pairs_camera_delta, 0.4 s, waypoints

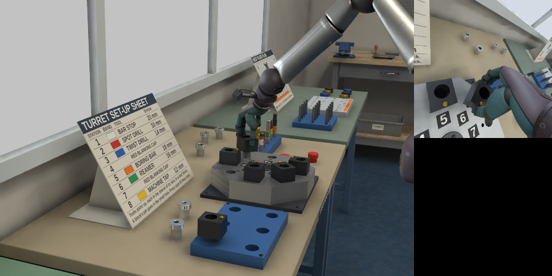R 129 5 1681, -2 96 27, -40 -26 88, 50, tips 16 13 125, 24 78 125, 6 78 126, -11 42 56, -22 42 51. Base. Camera 590, 2 -96 -27

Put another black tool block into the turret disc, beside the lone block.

position x=-1 y=+25 z=+7 rotation rx=+0.0 ry=+0.0 rz=+0.1 grip=-15 thumb thumb_x=+2 thumb_y=+37 thumb_z=-10 index index_x=-2 index_y=-19 index_z=-4 middle middle_x=-1 middle_y=-19 middle_z=-6 ring ring_x=+0 ring_y=+0 ring_z=+0 little little_x=+1 little_y=-1 little_z=+1
